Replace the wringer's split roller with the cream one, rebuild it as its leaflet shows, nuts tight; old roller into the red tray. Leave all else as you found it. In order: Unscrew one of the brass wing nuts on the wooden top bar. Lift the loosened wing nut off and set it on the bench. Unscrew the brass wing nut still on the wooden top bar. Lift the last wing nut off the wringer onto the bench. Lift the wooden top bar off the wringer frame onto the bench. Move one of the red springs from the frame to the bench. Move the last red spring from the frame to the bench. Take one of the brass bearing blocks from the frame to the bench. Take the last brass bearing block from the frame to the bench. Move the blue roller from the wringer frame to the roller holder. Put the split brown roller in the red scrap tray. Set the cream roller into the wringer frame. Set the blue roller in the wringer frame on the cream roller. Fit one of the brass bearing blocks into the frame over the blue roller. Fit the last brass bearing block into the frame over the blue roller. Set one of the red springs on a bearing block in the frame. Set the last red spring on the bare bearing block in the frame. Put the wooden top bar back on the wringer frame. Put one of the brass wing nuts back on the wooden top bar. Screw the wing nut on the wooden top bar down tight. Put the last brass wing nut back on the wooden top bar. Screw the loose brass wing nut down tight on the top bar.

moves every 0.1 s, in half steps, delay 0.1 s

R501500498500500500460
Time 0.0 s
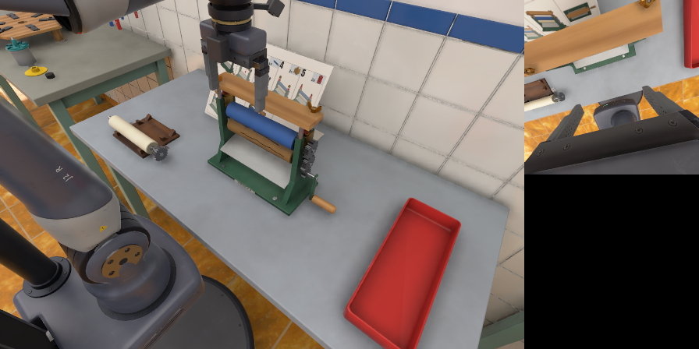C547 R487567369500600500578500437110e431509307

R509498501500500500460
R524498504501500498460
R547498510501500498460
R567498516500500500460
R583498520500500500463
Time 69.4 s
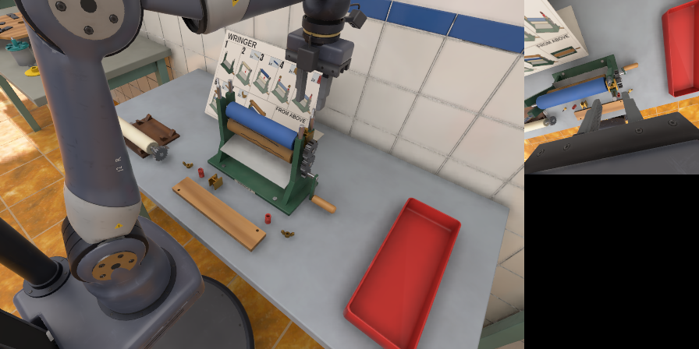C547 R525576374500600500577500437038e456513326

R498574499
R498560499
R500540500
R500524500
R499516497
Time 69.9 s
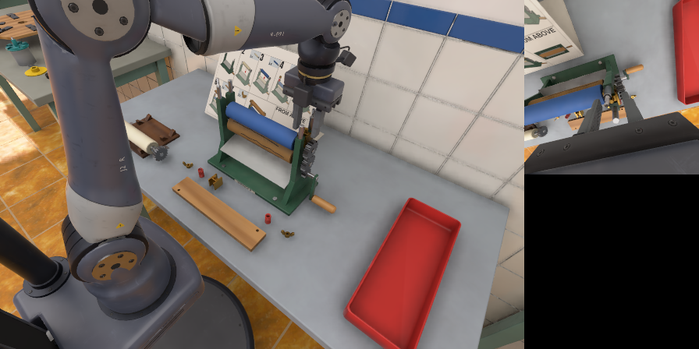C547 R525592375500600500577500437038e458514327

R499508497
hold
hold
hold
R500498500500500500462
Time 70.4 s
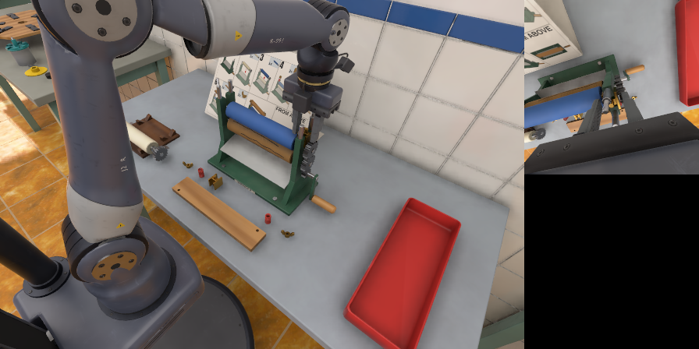C547 R525594374500600500577500437038e458514327

hold
hold
R498500499
hold
hold
R498494499
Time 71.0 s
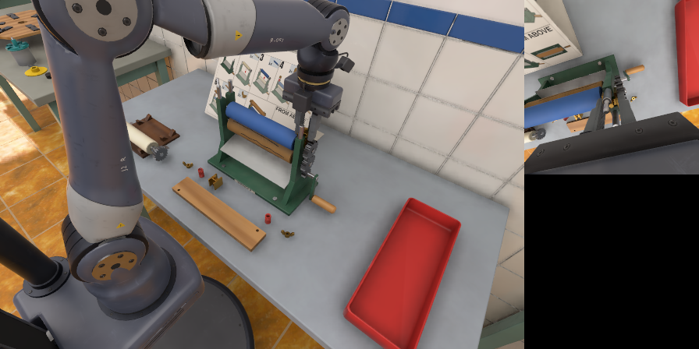C547 R525593374500600500577500437024e458514327

R498486499
R498472499
R498456499
R500438500
R501420498
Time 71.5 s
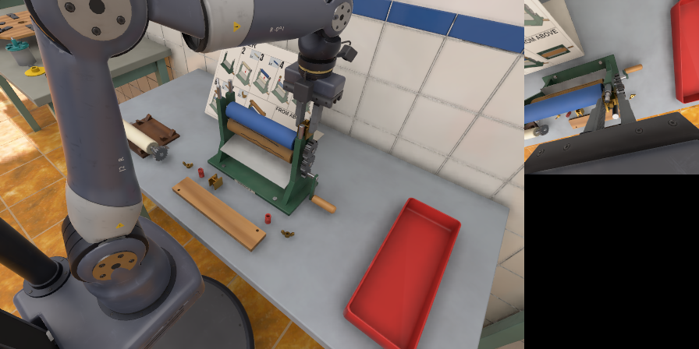C547 R525584375500600500577500437024e457513326

R499412497
R499414497
R493436496
R482464491
R462492482
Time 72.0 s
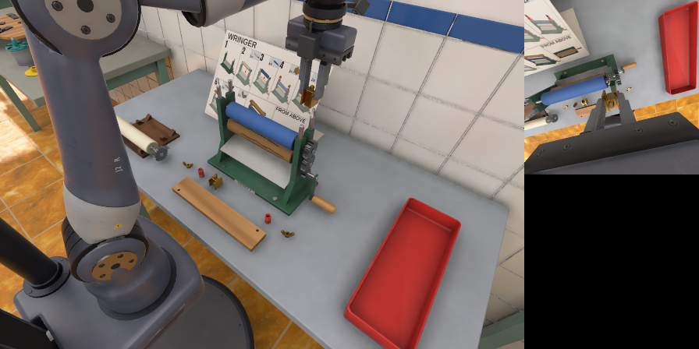C547 R523566373500600500577500437024e454512324

R438512470
R426528467
R424546466
R434564470
R444578472
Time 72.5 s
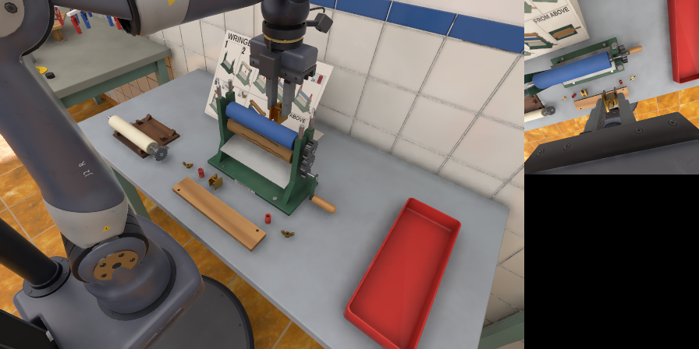C547 R505576365501600500577500437024e438509314

R454588479
R463590483
R471594485
R478598490
R483600493
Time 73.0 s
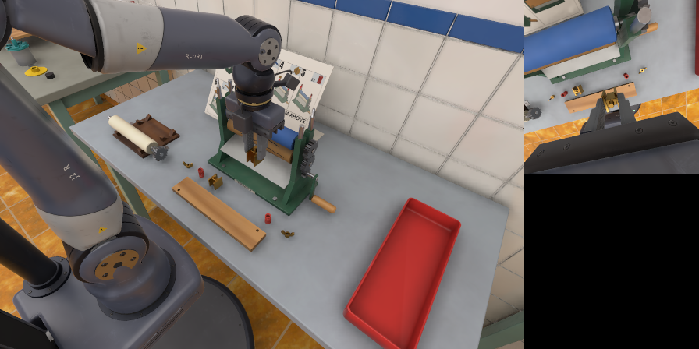C547 R495602361500600500577500437024e436509312

R487600494
R492596494
R495590497
R497580498
R497568498
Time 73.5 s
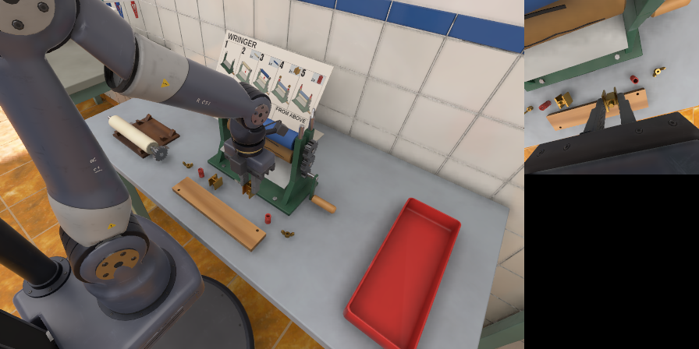C547 R493628360500600500577500437024e447510321

R498556499
R500546500
R500534500
R500524500
R501516498
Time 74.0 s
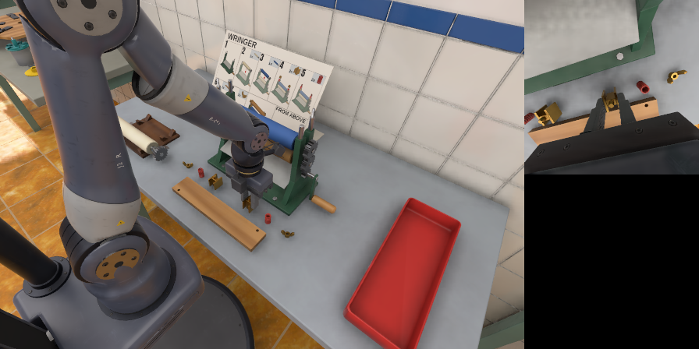C547 R493640360500600500577500437024e455513328

R499510497
R498506499
hold
hold
R500500500
hold
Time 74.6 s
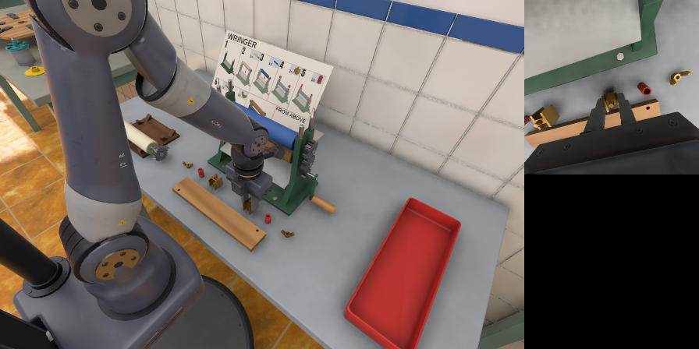C547 R493641360501600500577500437024e456513328

hold
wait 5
R500500500500500500538
hold
hold
hold
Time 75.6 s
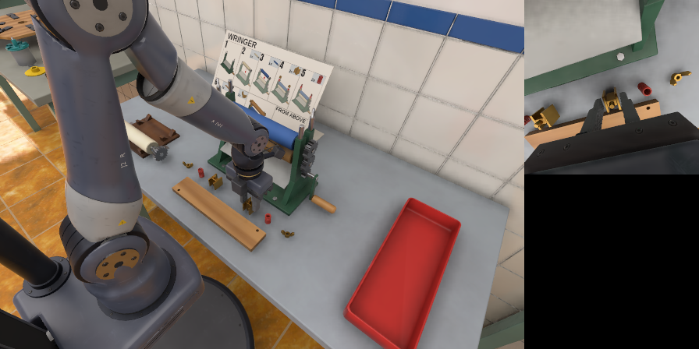C547 R493641360500600500577500437041e456513329

hold
hold
R501494498
R499480497
R498464499500496500500
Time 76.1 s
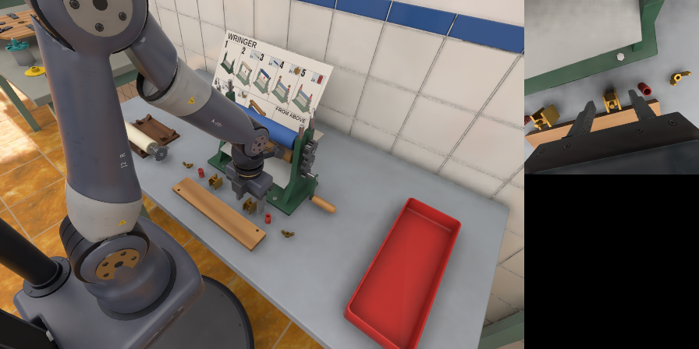C547 R493640360500600500577500437062e454513327

R498446499500488500500
R500434500500480500500
R500430500500470500500
R502430501500464500500
R502432501500464500500
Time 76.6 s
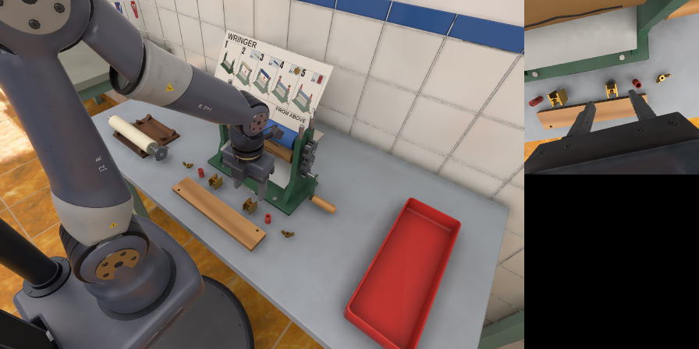C547 R493624360501600500588500452062e443509318

R501432503500464500500
R501432506499462502500
R503434507499462502500
R503434509500464500500
R504432512500464500500
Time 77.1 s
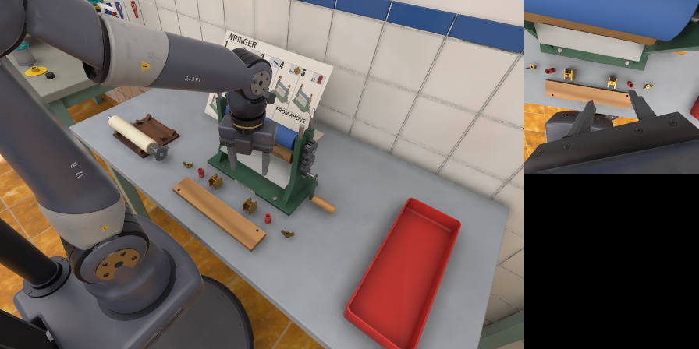C547 R493605361500600500599500486062e435509312

R504434515500462500500
R505436521500462500500
R507438526500464500500
R509442533500464500500
R511454541500464500500
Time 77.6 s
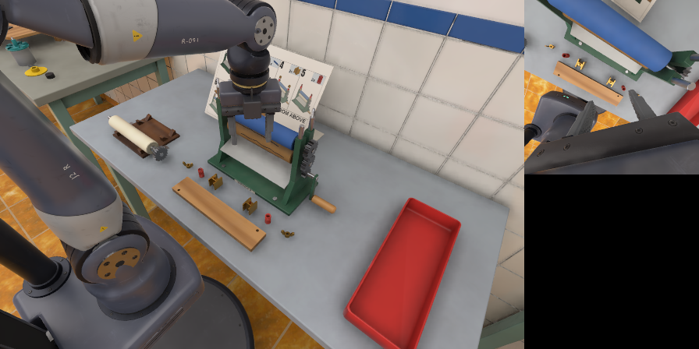C547 R495587367500600501598500521062e435509311

R513466552500464500500
R516484559500464500500
R517498564500464500500
R517510564500464500500
R516518562500462500500
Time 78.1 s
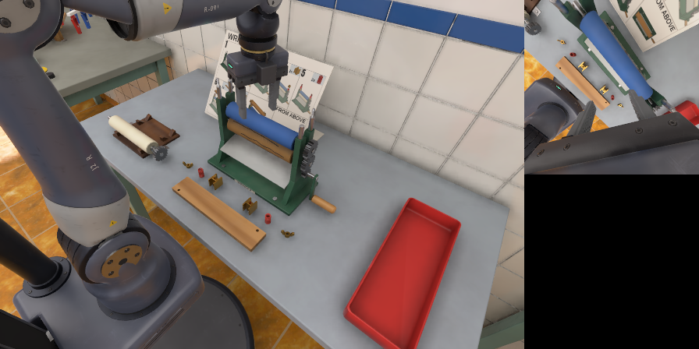C547 R498582383500600500585500553062e444510322

R514530551500464500500
R510544538501468498500
R506556523501474498500
R502560508501480498500
R500554500502490501500
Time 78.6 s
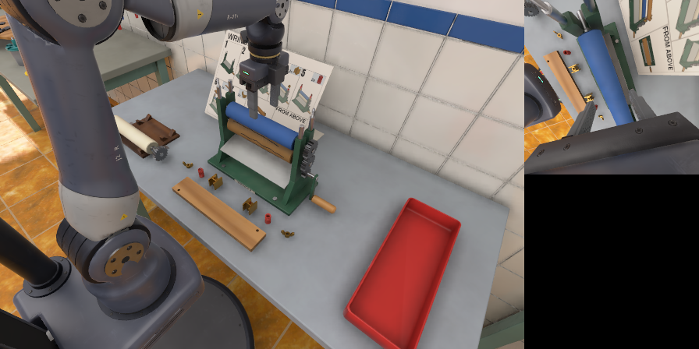C547 R501593394500600500565500576062e450513331

R501542498
R501532498
R498522499
hold
hold
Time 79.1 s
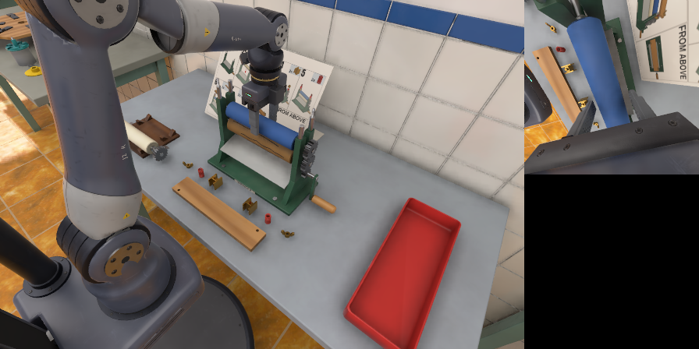C547 R501603394500600500563500577062e452513332

R499498497500500500460
R501500498500500500460
R501500498500500500460
R500498500500500500460
R500498500501500498460
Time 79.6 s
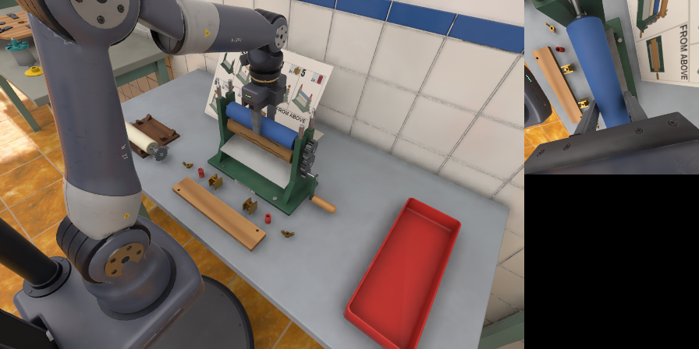C547 R501603394500600500563500577045e452513332

R500498500501500498490
R500498500500500500490
R500492500500500500490
R500482500
R500464500
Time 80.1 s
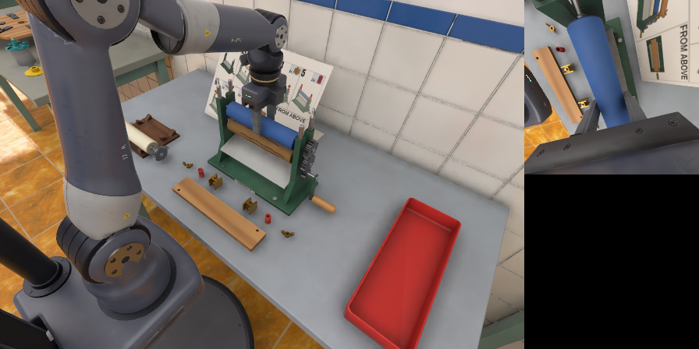C547 R501603394500600500563500577045e452513332

R501448498
R501424498
R501406498
R499396497
R499398497
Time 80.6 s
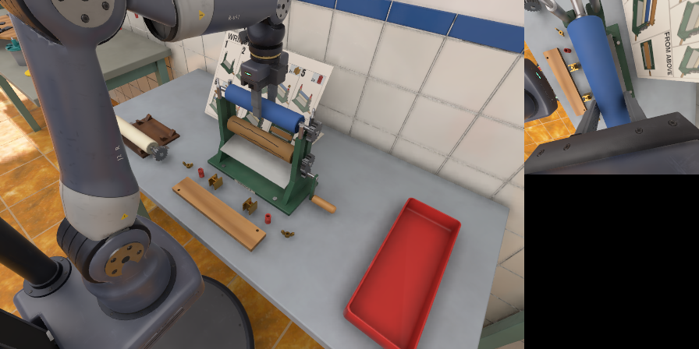C547 R501585394500600501563500577045e449512328

R496406499
R491424503
R478440512
R461452519
R438462531
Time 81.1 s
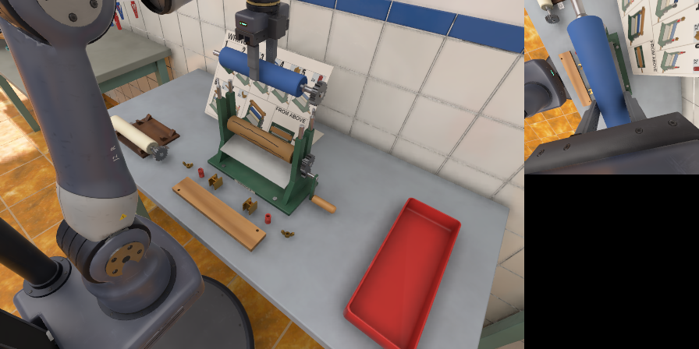C547 R498565396500600500563500577045e447511328

R422470541
R410480548
R407488548
R407496548
R407500548
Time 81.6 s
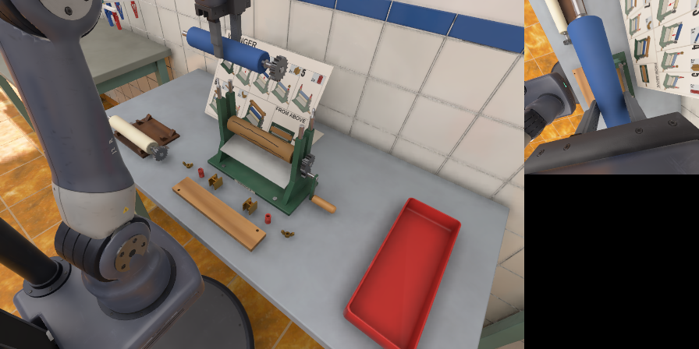C547 R475560408500600500563500577045e442511331

R409504550
R408508551
R410514548
R411520546
R412526545
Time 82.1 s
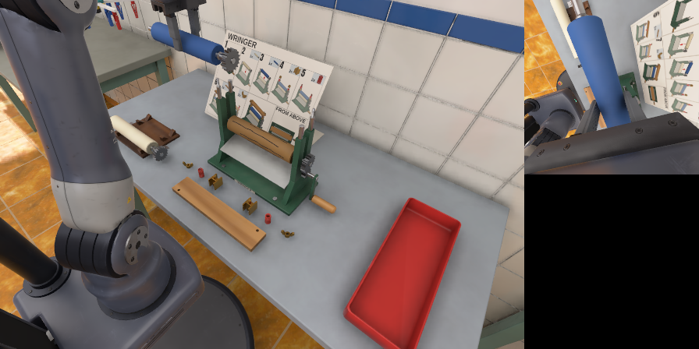C547 R450563422501600500563500577045e437513339

R414532546
R419540545
R422548541
R427558537
R432566536
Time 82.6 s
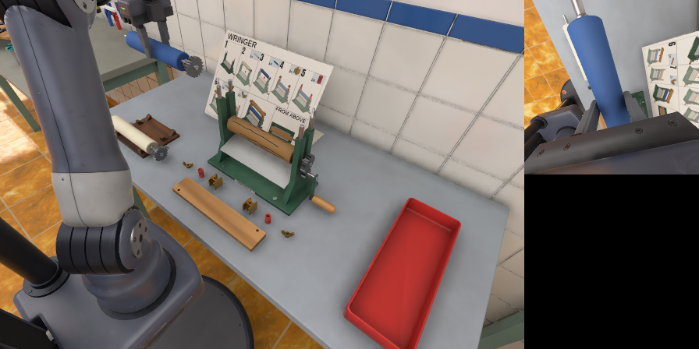C547 R427576434500600500563500577045e431518350

R442572533
R448580528
R457586521
R464590517
R474592514
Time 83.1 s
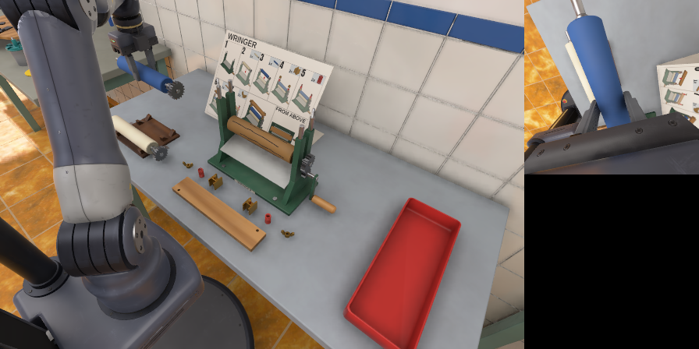C547 R412599442500600500563500577045e425525361

R481596511
R488594507
R493588503
R497572501
R498554499
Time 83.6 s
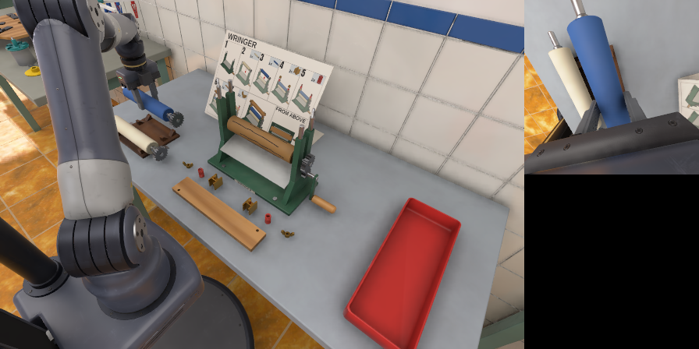C547 R407625445500600500563500577045e422532370

R499532497
hold
hold
hold
hold
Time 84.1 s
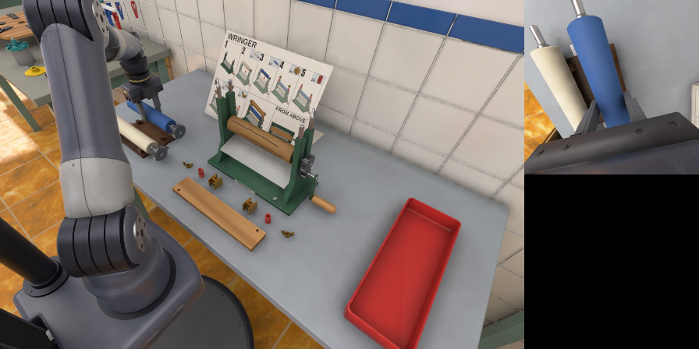C547 R407631445500600500563500577045e422533371

hold
R502494497
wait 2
R501496498
R502508497
R503524495
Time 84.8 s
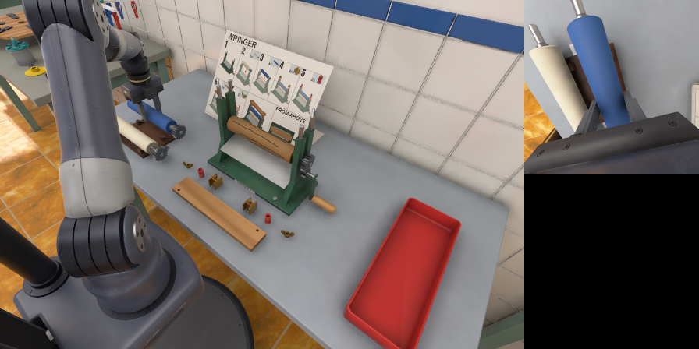C547 R408633445500600500563500577045e422534372

R502528497
R501522498
R501514498
R501508498
hold
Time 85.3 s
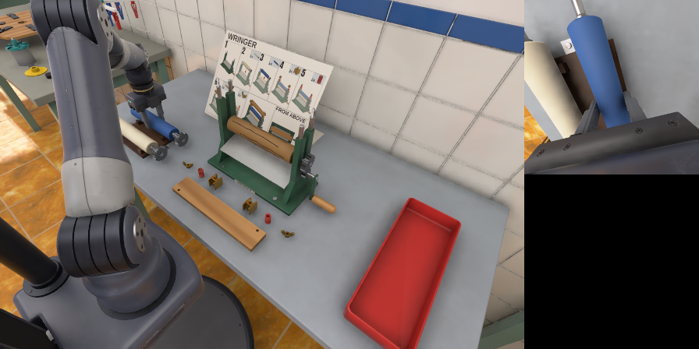C547 R408640445500600500563500577045e422536374

hold
hold
hold
R499500497500500500518
hold
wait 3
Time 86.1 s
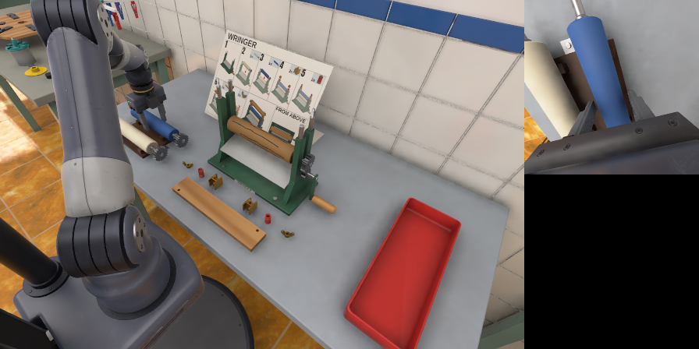C547 R408640445500600500563500577063e422536374

hold
R501488498
R501470498
R501444498
R501418498
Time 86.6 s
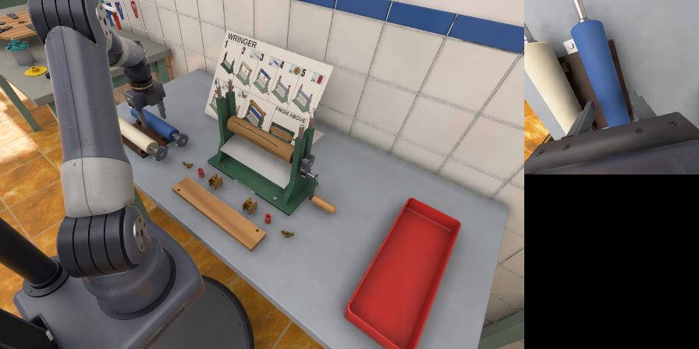C547 R408634445500600500563500577063e422534372

R505400496
R507396493
R513394492
R518396488
R526398483
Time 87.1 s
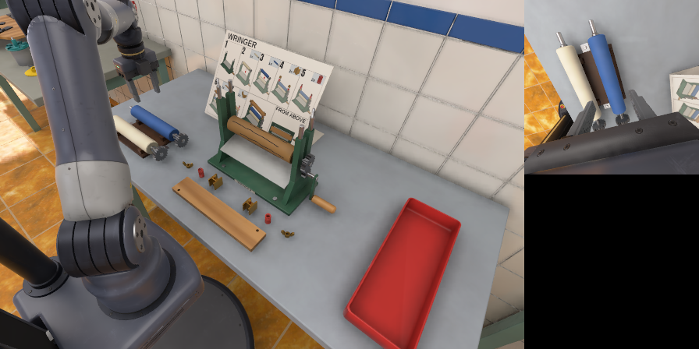C547 R410606443500600501563499577063e425526362

R535402480
R546406475
R554414469
R563422463
R571436459
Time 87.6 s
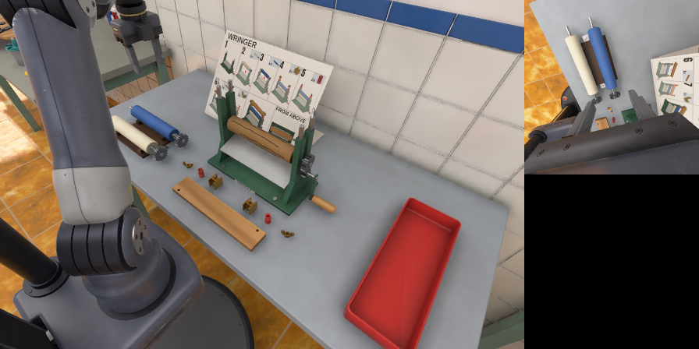C547 R423581436500600501563499578063e431519352

R580448453
R586458451
R591468450
R592480449
R592488446
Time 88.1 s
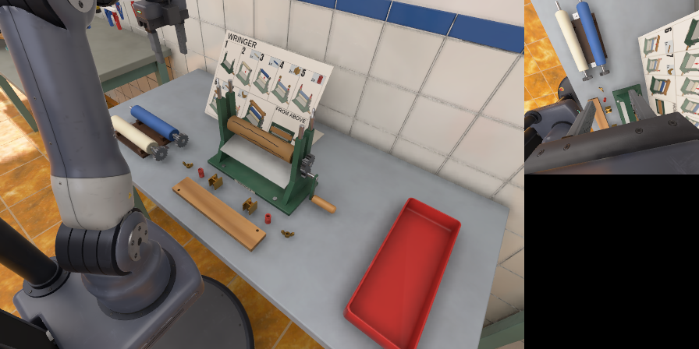C547 R447571423500600501563500578063e437513339

R593496447
R593502447
R593506447
R593512447
R592518449
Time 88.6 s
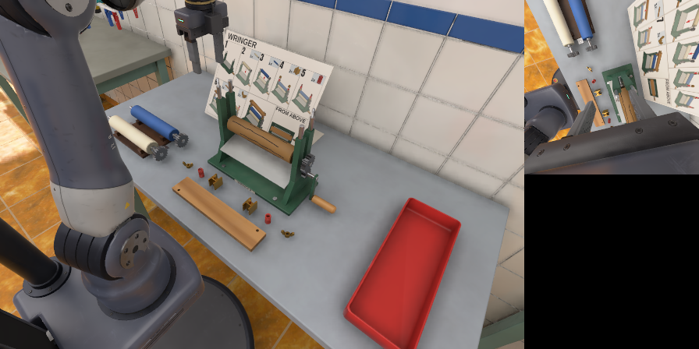C547 R472572409500600501563500578063e442511330

R589526449
R586536451
R581550455
R573562460
R558576467
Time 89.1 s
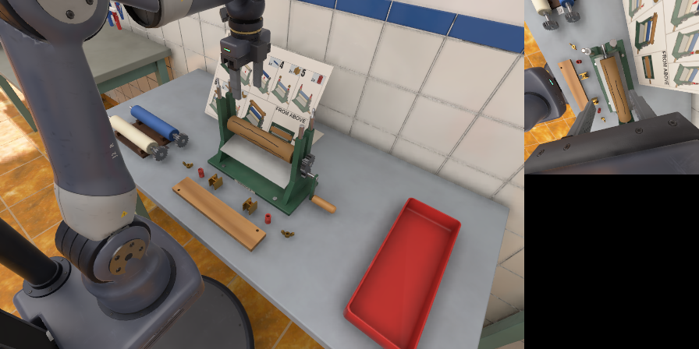C547 R495584397499600501563500578063e447512329

R540586476
R524588485
R513588492
R505574496
R501556498
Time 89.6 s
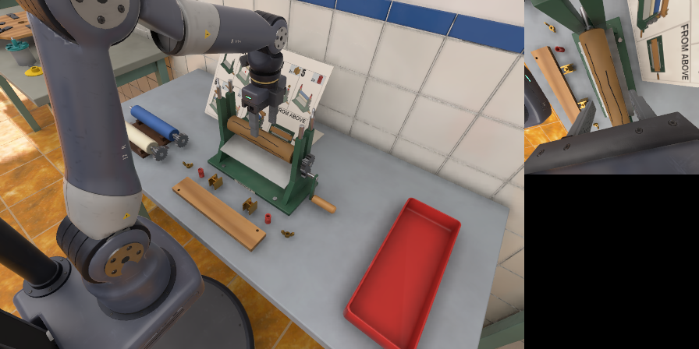C547 R501607394500600500563500577063e453514333

R500538500
R500524500
R498514499
hold
hold
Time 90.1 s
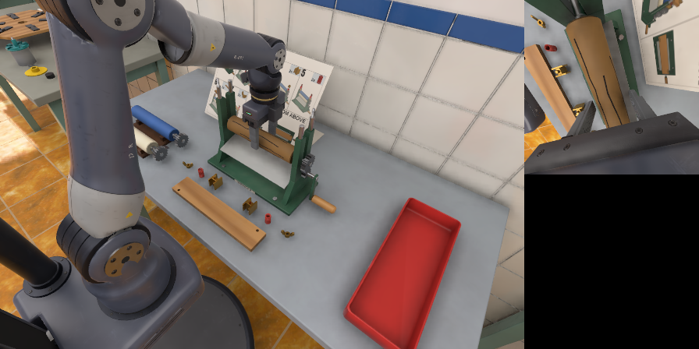C547 R501614394500600500563500577063e455515336

hold
R501498498500500500460
R501498498500500500460
R499500497500500500460
R498500499500500500460
R500498500500500500460
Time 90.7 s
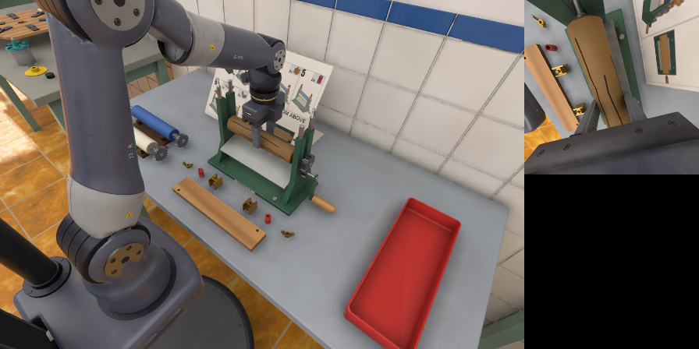C547 R501614393500600500563500577045e455515336

R500498500500500500490
R500494500500500500490
R500482500500500500490
R500464500
R501448498
R501424498
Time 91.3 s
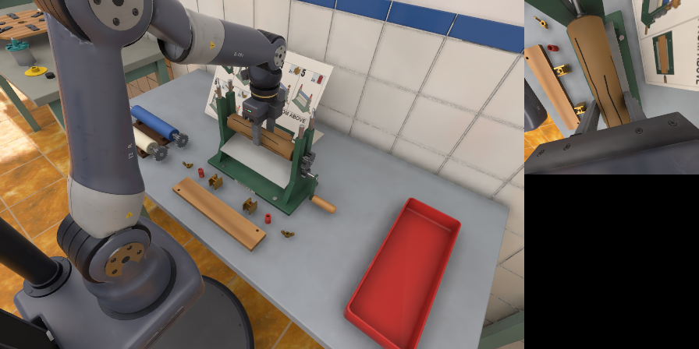C547 R501610394500600500563500577045e453514334

R501402498
R498392499
R498388499
R499386497
R501388498
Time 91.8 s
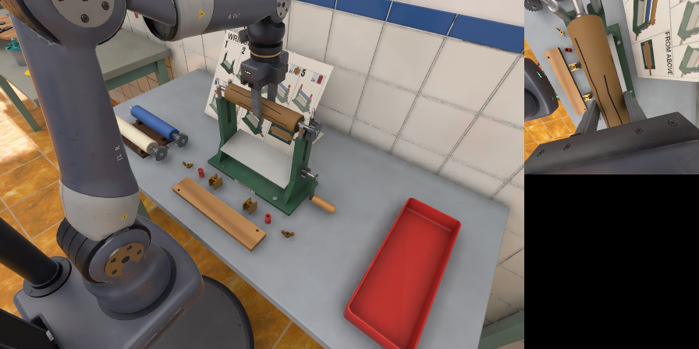C547 R501583394500600500563500578045e449512328

R502398497501502498500
R506418492501504498500
R519450479500510500500
R539478464500518500500
R557494447500524500500
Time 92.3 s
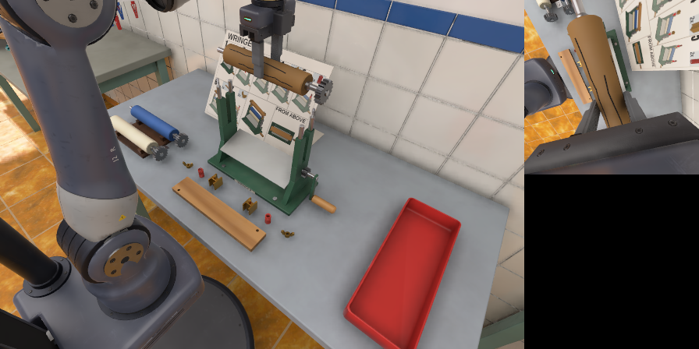C547 R504563391500600500567500574045e449512327

R569498433500528500500
R575500425500532500500
R578504423500534500500
R580506424500534500500
R579508425498534499500
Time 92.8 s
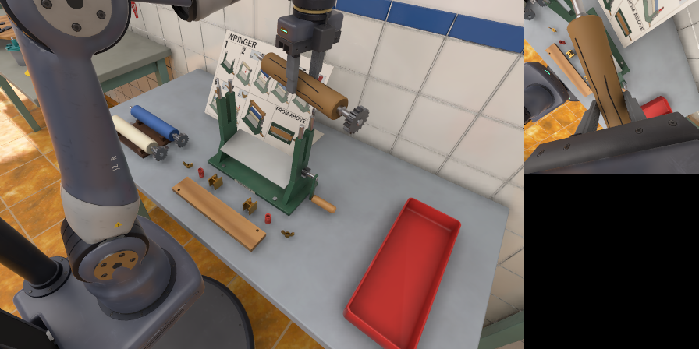C547 R524565372499600501586500551045e456513324

R577512424498532499500
R577516424499532497500
R575520425500534500500
R575522428500534500500
R575530428498534499500
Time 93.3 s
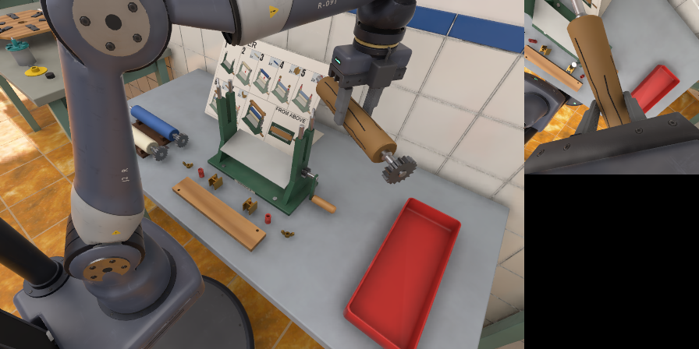C547 R546571352499600501598501521045e469516322

R571534430498532499500
R570540431500534500500
R568546435501534498500
R563556439499532497500
R559564441498532499500
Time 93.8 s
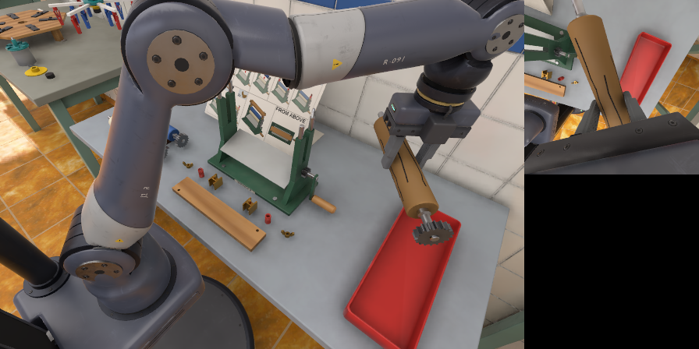C547 R566583333500600501599500489045e484524318

R553570449500532500500
R547578455500532500500
R539586464500534500500
R532592471500534500500
R522594478499532497500
